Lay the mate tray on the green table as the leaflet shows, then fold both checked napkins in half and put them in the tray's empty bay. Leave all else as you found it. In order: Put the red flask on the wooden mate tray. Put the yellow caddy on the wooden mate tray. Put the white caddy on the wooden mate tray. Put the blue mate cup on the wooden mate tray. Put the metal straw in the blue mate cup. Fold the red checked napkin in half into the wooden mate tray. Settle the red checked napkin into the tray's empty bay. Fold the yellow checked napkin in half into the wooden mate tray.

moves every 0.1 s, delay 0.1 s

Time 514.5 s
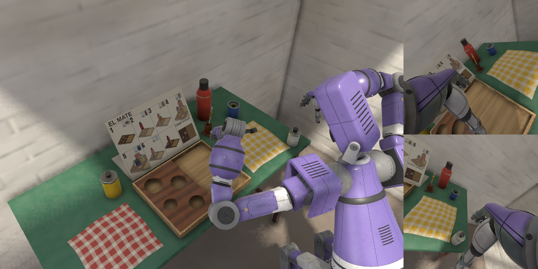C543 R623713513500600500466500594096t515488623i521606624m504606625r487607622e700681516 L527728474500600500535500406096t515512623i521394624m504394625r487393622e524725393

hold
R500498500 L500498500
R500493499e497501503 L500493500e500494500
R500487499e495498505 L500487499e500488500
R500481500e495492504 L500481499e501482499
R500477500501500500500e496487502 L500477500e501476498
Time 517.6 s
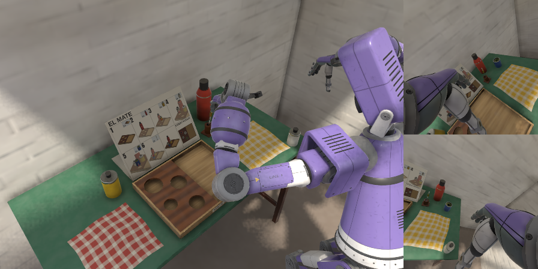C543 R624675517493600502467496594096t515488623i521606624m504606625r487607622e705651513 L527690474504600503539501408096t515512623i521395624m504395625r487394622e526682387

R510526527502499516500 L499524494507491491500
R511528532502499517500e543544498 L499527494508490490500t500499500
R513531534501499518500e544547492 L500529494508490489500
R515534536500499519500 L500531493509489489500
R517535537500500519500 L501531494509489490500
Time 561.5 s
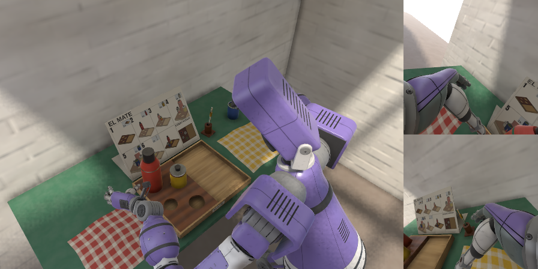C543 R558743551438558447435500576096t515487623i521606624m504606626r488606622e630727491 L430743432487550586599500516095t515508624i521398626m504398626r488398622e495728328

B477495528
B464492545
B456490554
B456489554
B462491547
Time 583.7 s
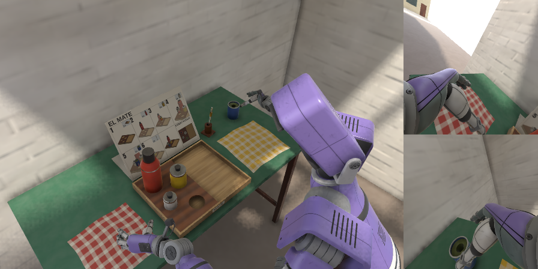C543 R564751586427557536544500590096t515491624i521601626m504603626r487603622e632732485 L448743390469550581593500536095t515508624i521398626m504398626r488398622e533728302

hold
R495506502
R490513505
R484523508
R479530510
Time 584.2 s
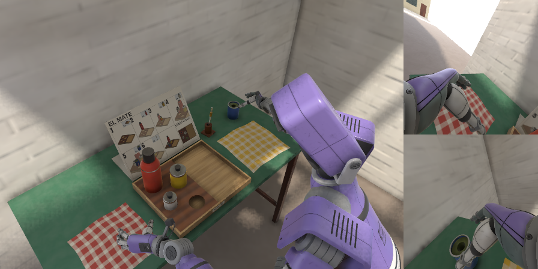C543 R560757588427557536544500590096t515491624i521601626m504603626r487603622e626733486 L448743390469550581593500536095t515508624i521398626m504398626r488398622e533728302

R478530510
R479528510
R484522508
R489515505
R494508502
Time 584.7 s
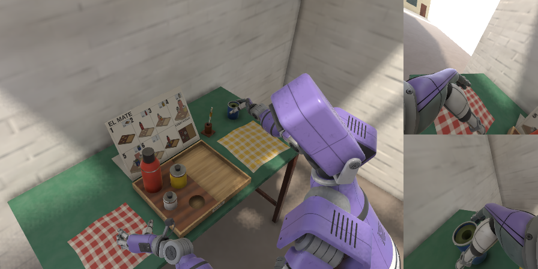C543 R550770593426557536544500590096t515491624i521601626m504603626r487603622e610731488 L448743391469550581593500536095t515508624i521398626m504398626r488398622e533729302

hold
hold
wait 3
R501501500
R501501501
hold
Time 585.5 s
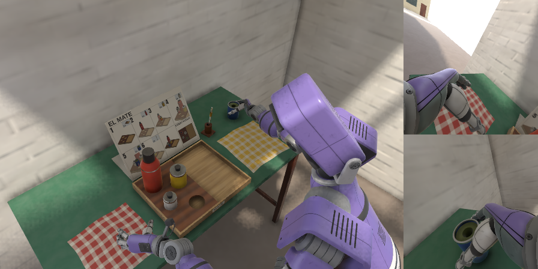C543 R550771593427558536544500590096t515491624i521601626m504603626r487603622e609731488 L448743390469550581593500536095t515508624i521398626m504398626r488398622e533728302

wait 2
Rt500506501i500498500m500496500r500495500
Ri500498500
Rt500505500i500500499m500496500r500495500
Rt500503500m500495500r500495500
Rt500503499i500504498r500495500
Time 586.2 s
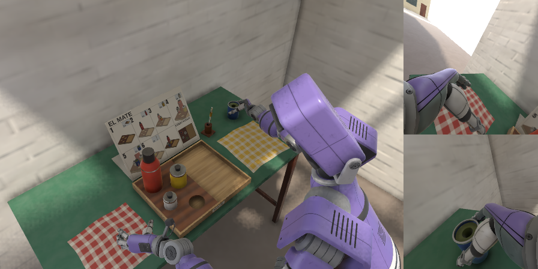C543 R550771593427557536544500590084t515497625i521595627m504599626r487597621e609730488 L448743390469550581593500536095t515508624i521398626m504398626r488398622e533728302

Rt500504500i500505498m500495500r500495500
Rt500504500i500509498m500495500r500495500
Rt500505500m500495500r500495500
Rm500495500r500495500
Rt500504500m500495500r500495500
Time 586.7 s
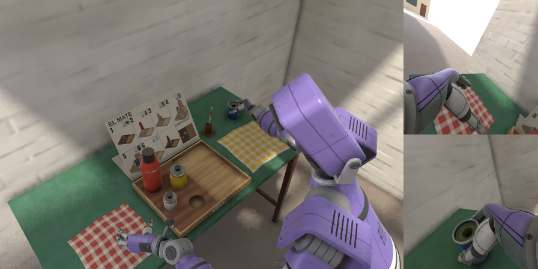C543 R550770593427557536544500590077t515504625i521601626m504591625r487589621e609730488 L448743390469550581593500536095t515508624i521398626m504398626r488398622e533728302

Rt500504500m500495500r500495500
Rt500504500m500495500r500495500
Rt500504500m500495500r500495500
Rt500499500m500495500r500495500
Rt500504500i500499500m500499499r500507500
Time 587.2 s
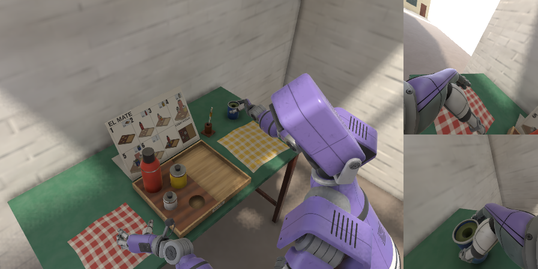C543 R550771593427557536544500590071t515508624i521602625m504584626r487582621e609730488 L448743390469550581593500536095t515508624i521398626m504398626r488398622e533728302

Rt500514499i500494501m500497499
Rt501524498i500490503m500495499
Ri500492501m500493499
R500497500t500520497i500494501m501487498r500497500
R500491500i500495500m501484498
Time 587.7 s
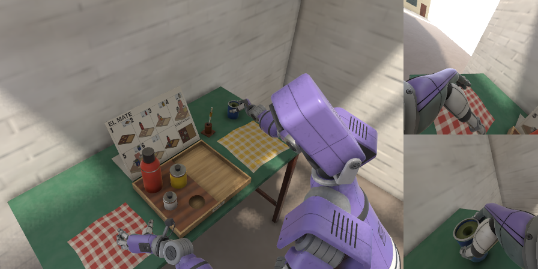C543 R550770593427557536544500590060t516514625i520591628m504588625r487589621e609731488 L448743390469550581593500536095t515508624i521398626m504398626r488398622e533728302

R500483500m501483498r500496500
R500476500r500497500
R500475500t499519497r500497500e511497503
R500479500e509497504
R500487500r500499500e505498502
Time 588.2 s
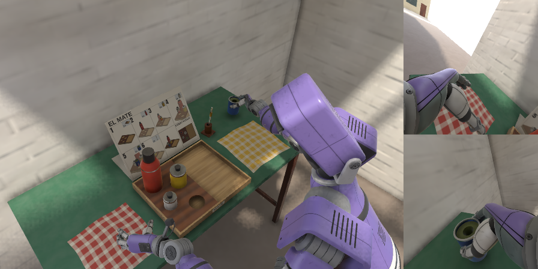C543 R550760593427558536544500590059t516514624i520589628m504587626r487585622e613730489 L448743390469550581593500536095t515508624i521398626m504398626r488398622e533729302

R500493500e502499501
Re501500500
R500500500
hold
R499496498
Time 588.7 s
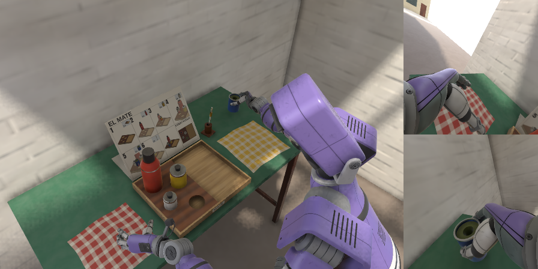C543 R550758593427558536544500590059t516514624i520589628m504587626r487585622e614730489 L448743391469550581593500536095t515508624i521398626m504398626r488398622e533729302

R498489494500498500500
R495484484500496500500
R491480472500495500500
R487481462500494500500e520510489
R483482455501492500500e519510488
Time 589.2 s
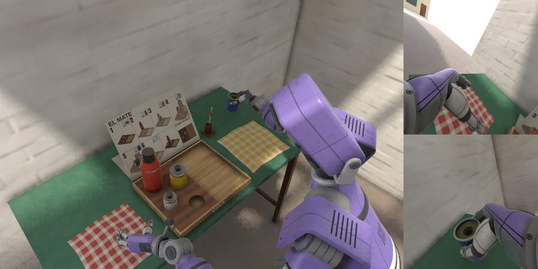C543 R547751584425558532539500592059t516514624i520589628m504587626r487585622e621733486 L448743391469550581593500536095t515508624i521398626m504398626r488398622e533728302

R480484452501491500500e515511487
R479487452500492500500e510510488
R479488451500492500500e508509489
R479488451500491500500
R478490451500490500500
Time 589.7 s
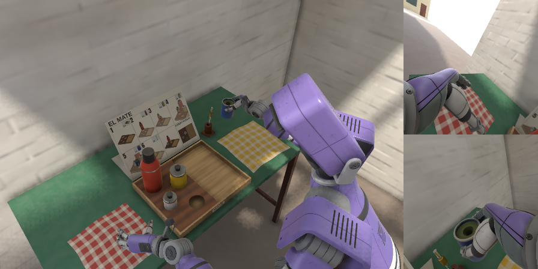C543 R537743558421558522526498597059t516514624i520589628m504587626r487585622e626739480 L448743391469550581593500536095t515508624i521398626m504398626r488398622e533729302

R478491451500490500500
R478492451500490499500e501505494
R479493452500489499500e501503496
R479494452500488500500e500503495
R480495451500488500500e499503495
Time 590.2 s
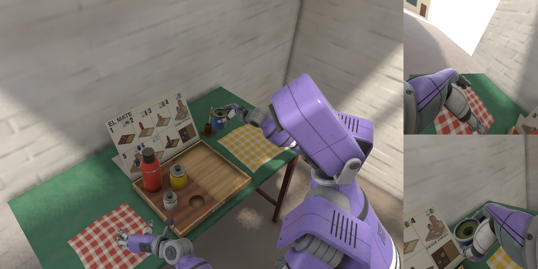C543 R525739531419558507507498600059t516514624i520589628m504587626r487585622e626742475 L448743390469550581593500536095t515508624i521398626m504398626r488398622e533728302

R480497451500487500500
R481499451500486500500
R481500450500485500500
R482502451500485500500e498501499
R483504450500484500500
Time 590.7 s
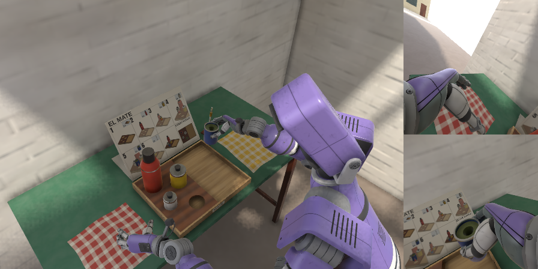C543 R515738504420558488483498598059t516514624i520589628m504587626r487585622e625744473 L448743390469550581593500536095t515508624i521398626m504398626r488398622e533729302

R484506450500483499500
R485507451500483500500t498519497m501484497
R486509452500483500500
R487512452500482500500
R487515450500482500500e495499502
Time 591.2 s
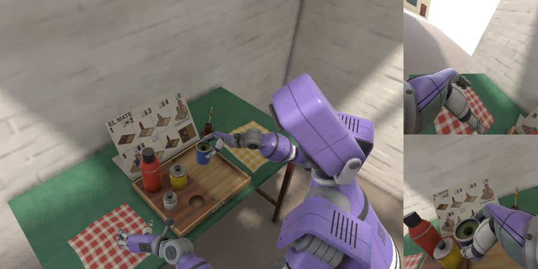C543 R507742476428559464453497588059t515514624i520589628m504587626r487585622e623745471 L448743390469550581593500536095t515508624i521398626m504398626r488398622e533729302

R489517452500482500500e495499502
R490520454501482499500e493500501
R492521457500483500500e492500501
R493523459500483500500
R496522468500487500500
